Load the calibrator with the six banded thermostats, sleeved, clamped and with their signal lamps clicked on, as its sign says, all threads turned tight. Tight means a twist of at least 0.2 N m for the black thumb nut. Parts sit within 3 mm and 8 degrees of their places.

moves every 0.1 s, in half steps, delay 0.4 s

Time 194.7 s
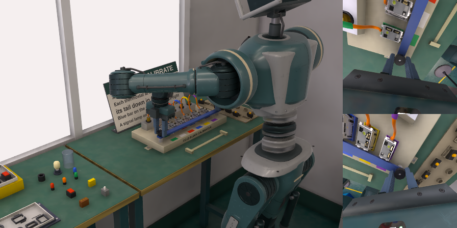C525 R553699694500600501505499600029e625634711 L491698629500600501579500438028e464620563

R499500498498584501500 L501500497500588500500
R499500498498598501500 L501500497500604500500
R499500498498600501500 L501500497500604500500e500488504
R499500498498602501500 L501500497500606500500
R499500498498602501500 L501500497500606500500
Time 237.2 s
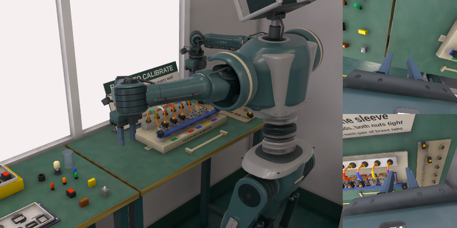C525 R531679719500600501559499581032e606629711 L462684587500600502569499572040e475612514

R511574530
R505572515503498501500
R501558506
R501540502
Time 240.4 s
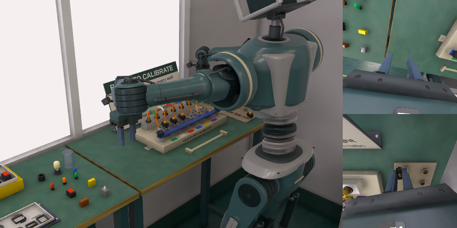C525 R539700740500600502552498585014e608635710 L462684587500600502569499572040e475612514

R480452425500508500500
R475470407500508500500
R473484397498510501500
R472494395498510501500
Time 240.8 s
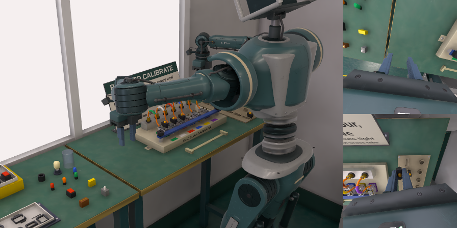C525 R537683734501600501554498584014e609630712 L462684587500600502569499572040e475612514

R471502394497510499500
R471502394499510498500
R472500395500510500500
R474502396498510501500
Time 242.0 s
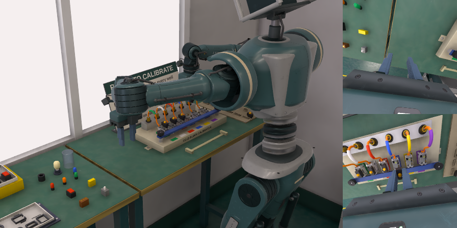C525 R521686675501600502570498571014e589639703 L462684587500600502569499572040e475612514

hold
hold
hold
R500506500
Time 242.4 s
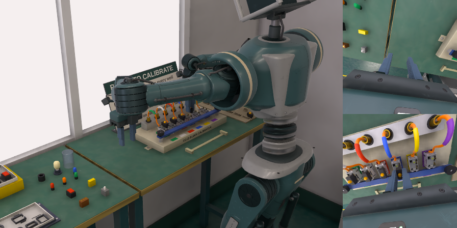C525 R521694674500600502570499572014e590641703 L462684587500600502569499572040e475612514

R501514502
R501518502
R500514500
R498508501
hold
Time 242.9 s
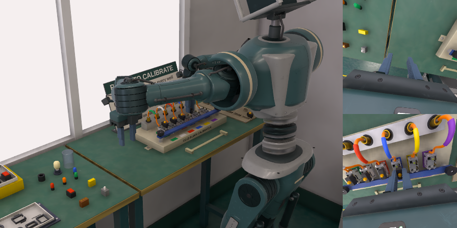C525 R521695674500600501570499572014e590642702 L462684587500600502569499572040e475612514

hold
R500500500
R500492500
hold
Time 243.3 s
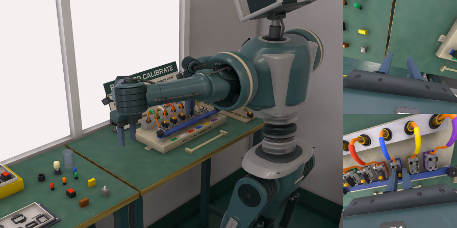C525 R521696674500600501570499572014e590642702 L463684587500600502569499572040e475612514

hold
hold
hold
hold
R500502500
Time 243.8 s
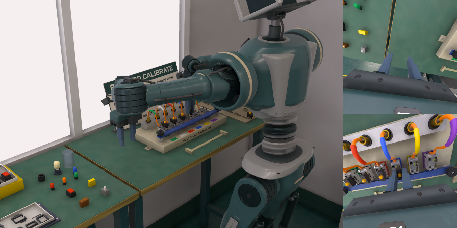C525 R521695674500600502570499572014e590642703 L462684587500600502569499572040e475612514

R499506498
R499510498
R500510500
hold
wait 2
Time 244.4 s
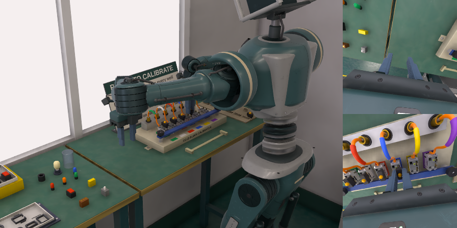C525 R521696674500600501570499572014e590642702 L462684587500600502569499572040e475612514

R498512501
R498524501
R500534500
R500544500
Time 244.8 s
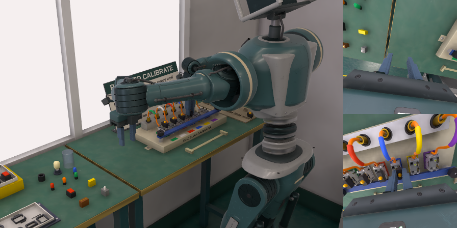C525 R521697674500600502570499572014e590643702 L462684587500600502569499572040e475612514

R501546502
hold
hold
R500530500
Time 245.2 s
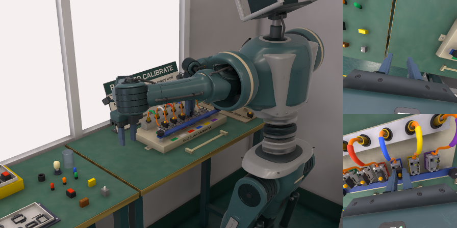C525 R521698674500600502570499572014e590643702 L463684587499600502569499572040e475612514

R500516500
R500506500
R500500500
R500498500
R498496501
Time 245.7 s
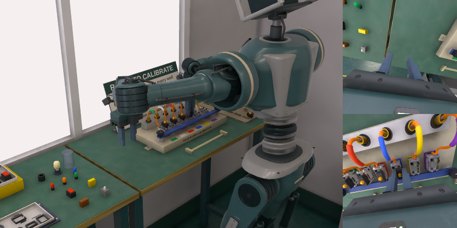C525 R521698674500600502570499572014e590643702 L463684587499600502569499572040e475612514

hold
hold
R500496500
hold
R500500500
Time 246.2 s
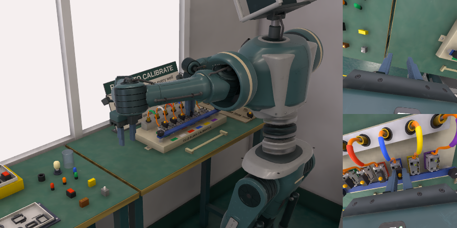C525 R521698674500600502570499572014e590643702 L462684587500600502569499572040e475612514

hold
hold
hold
R500500500500500500515
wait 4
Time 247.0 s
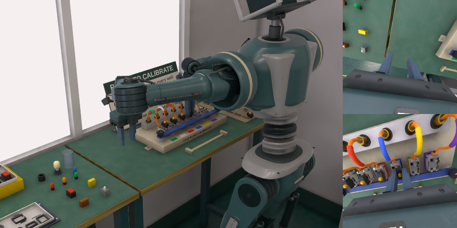C525 R521698674500600502570499572016e590643702 L462684587500600502569499572040e475612514

hold
R502472499
R504442503
R507430514
R516432528500498500503
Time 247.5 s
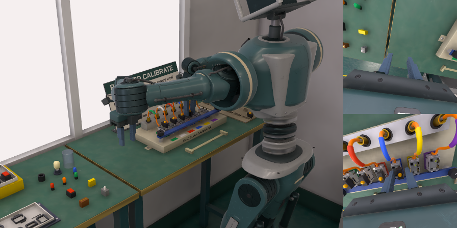C525 R521698674500600502570499572029e590643702 L462684587500600502569499572040e475612514

R532446554500494500500
R545466576499490498500
R551484591499488498500
R554496594500488500500
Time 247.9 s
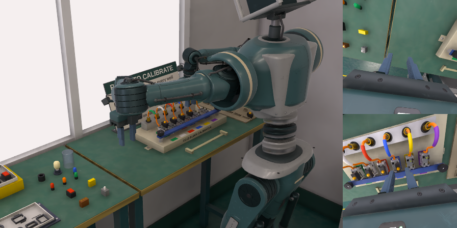C525 R523684677500600502570499572032e592636705 L462684587500600502569499572040e475612514

R554500594500488500500
R554502594500488500500
R554502594500488500500
R554504594500488500500
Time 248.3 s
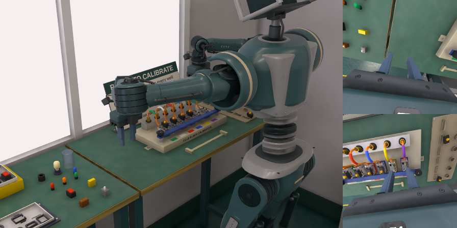C525 R532679694500600501564499577032e602632710 L462684587500600502569499572040e475612514

R553516592502488499500
R550532585502490499500
R540552570500492500500
R529568553500494500500
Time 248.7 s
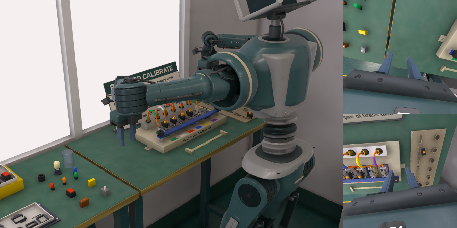C525 R546679717500600500556500583032e621629713 L462684587500600502569499572040e475612514

R518576531502496499500
R508574516502498499500
R504560507
R501540502
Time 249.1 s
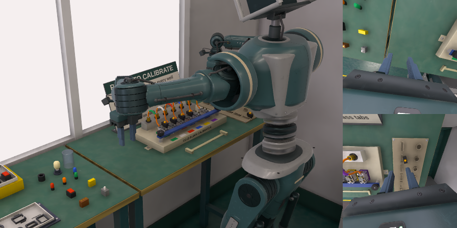C525 R555690733500600500550500586032e627632712 L462684587500600502569499572040e475612514

R500520500
R500506500
hold
hold
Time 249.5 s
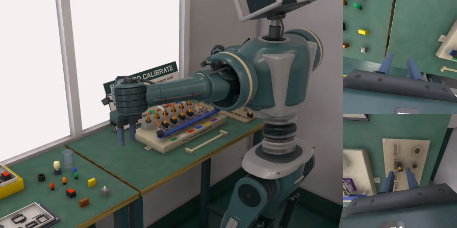C525 R557703735501600501549499587032e626636711 L462684587500600502569499572040e475612514

hold
R500518500
R502538499
R501542497
R499530498
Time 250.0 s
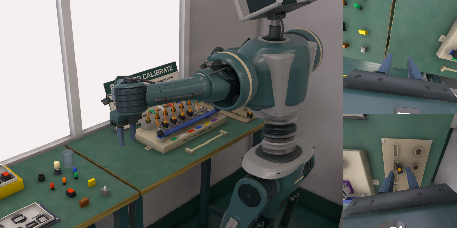C525 R557704735501600501549498587032e626636711 L462684587500600502569499572040e475612514

R500516500
hold
hold
R500500500500500500468
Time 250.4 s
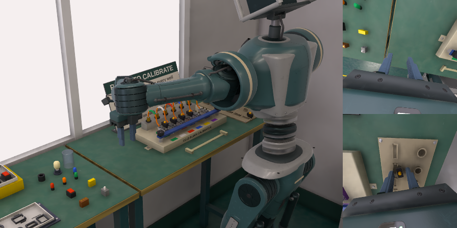C525 R557711735501600501549498587032e625639710 L462684587500600502569499572040e475612514

hold
hold
hold
hold
hold
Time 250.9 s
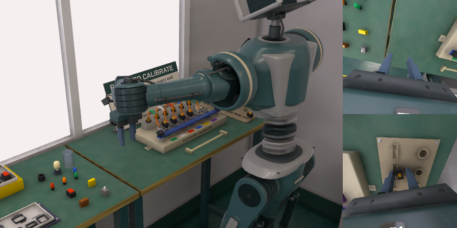C525 R557712735501600501549498587022e625640710 L462684587500600502569499572040e475612514

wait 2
R500474500
R500446500
R500428500
R499420498
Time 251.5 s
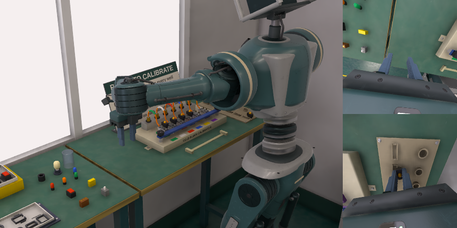C525 R557712735501600501549498587014e625640710 L462684587500600502569499572040e475612514

R496420493500502500500
R492424484
R484430468500504500500
R476436452500508500500
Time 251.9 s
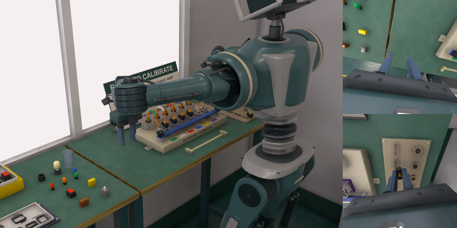C525 R557698735500600501549499587014e627634711 L462684587500600502569499572040e475612514

R466450432499510498500
R458466416497512499500
R451484408498514501500
R451496404500514500500
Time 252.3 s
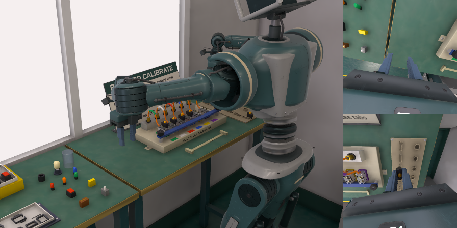C525 R554683729500600502552498585014e627630712 L462684587500600502569499572040e475612514

R451502404500514500500
R452504405498514501500
R454520409498514501500
R459536420500512500500
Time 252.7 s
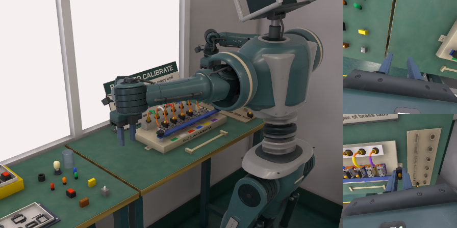C525 R543677708501600501561499579014e617630712 L462684587500600502569499572040e475612514

R469554439500508500500
R481562463
R492554484498502501500
R497540495
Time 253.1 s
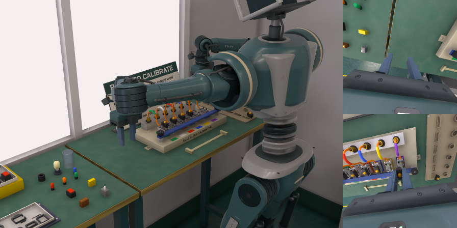C525 R533681688501600501569498573014e604634710 L462684587500600502569499572040e475612514

R499520498
R500506500
hold
hold
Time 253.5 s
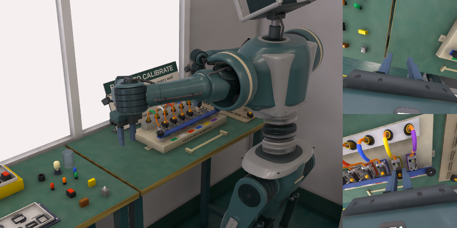C525 R530693683500600501570499571014e601640707 L462684587500600502569499572040e475612514

R500500500
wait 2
R500508500
R500514500500502500500
R500516500
R500514500
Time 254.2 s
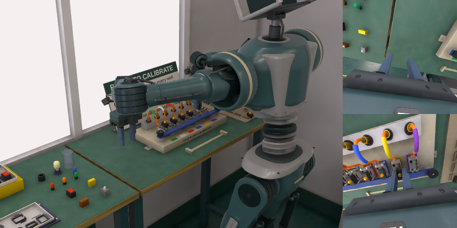C525 R530694683500600501570499571014e601640707 L462684587500600502569499572040e475612514

R500508500
hold
hold
R500512500
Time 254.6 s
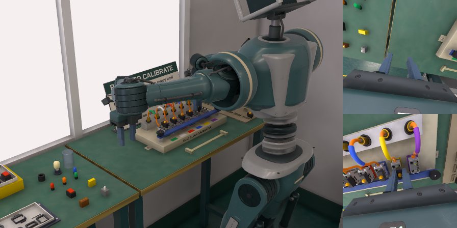C525 R530697683500600501571499571014e601642707 L462684587500600502569499572040e475612514

R500526500
R500534500
R502542499500500500500
R502544499
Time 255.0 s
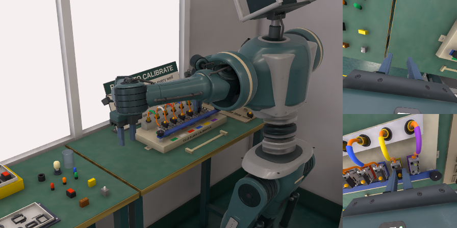C525 R530698683500600501571499571014e601642707 L462684587500600502569499572040e475612514

R502544499
hold
hold
R500528500
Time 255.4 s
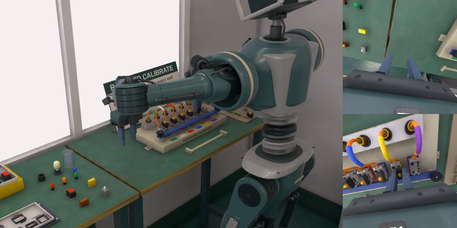C525 R530698683500600502571499571014e601642706 L463684587499600502569499572040e475612514

R500514500
R500506500
R500500500
R500496500
hold
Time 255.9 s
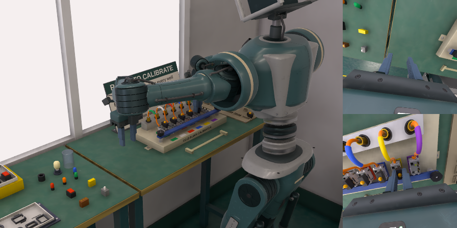C525 R530698683500600501571499571014e601642707 L463684587500600502569499572040e475612514

R500496500
hold
hold
R500500500
hold
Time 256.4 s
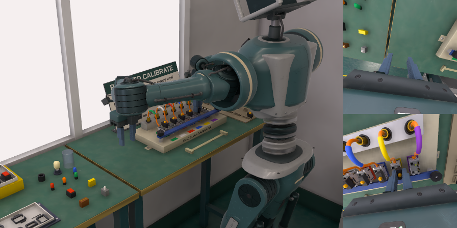C525 R530698683500600501571499571014e601642707 L462684587500600502569499572040e475612514

hold
hold
R500500500500500500515
hold
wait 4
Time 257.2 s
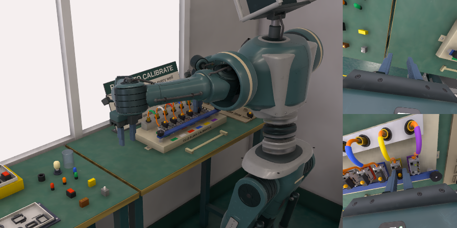C525 R530698683500600501571499571020e601642707 L462684587500600502569499572040e475612514

R502474499
R507450501
R531450509500504500500
R557462516499508498503
R580478525500510500500
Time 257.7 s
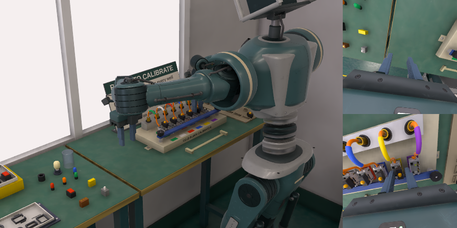C525 R530695683500600501571499571029e601641707 L462684587500600502569499572040e475612514

R592494527500510500500
R599500526500510500500
R596502525499510498500
R597502527499512498500
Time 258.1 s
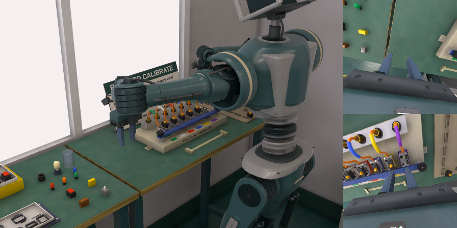C525 R541687686500600501574499567032e612637711 L462684587500600502569499572040e475612514

R597502527499512498500
R596504525500510500500
R594510526500510500500
R584526525500510500500
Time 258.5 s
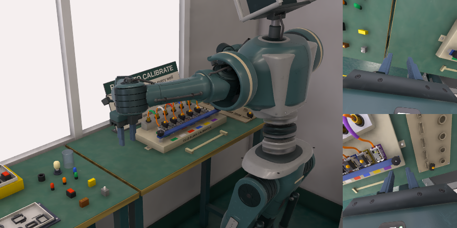C525 R563687692500600501579500561032e636633710 L462684587500600502569499572040e475612514

R573542521499510498500
R553554516499506498500
R532560511500504500500
R516550505
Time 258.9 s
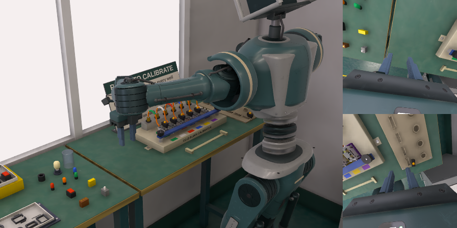C525 R584690698499600501584500554032e658626704 L462684587500600502569499572040e475612514

R505536502
R500518500
R500506500
hold
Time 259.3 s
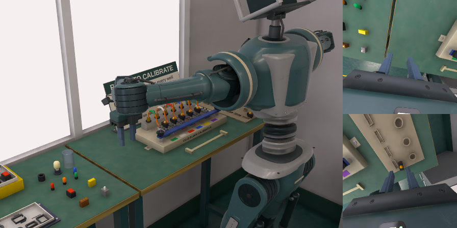C525 R592701701500600501586500551032e664625700 L462684587500600502569499572040e475612514

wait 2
R500520500
R502538499500502500500
R502540499
R500532500
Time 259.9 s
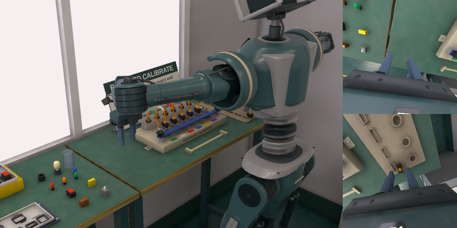C525 R592704701500600501586500551032e664625700 L462684587500600502569499572040e475612514

R499518498
hold
hold
R500498500500500500468
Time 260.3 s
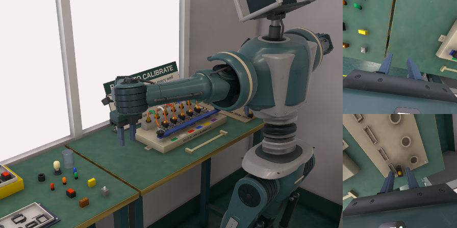C525 R593710701500600501586499551032e662628701 L462684587500600502569499572040e475612514

hold
hold
hold
hold
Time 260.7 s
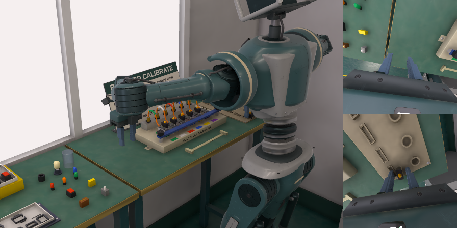C525 R593712700500600501586499551032e662629701 L462684587500600502569499572040e475612514

hold
hold
hold
R498476501
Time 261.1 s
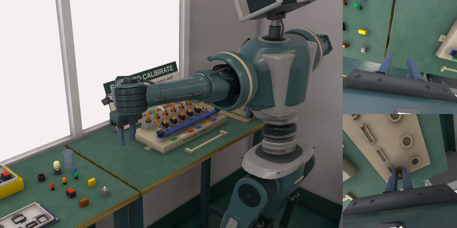C525 R593712700500600501586499551014e662629701 L462684587500600502569499572040e475612514

R496448500
R487432497500498500500
R478430496499496498500
R460436496499494498500
R440444492500492500500
R420458489500488500500e426520535
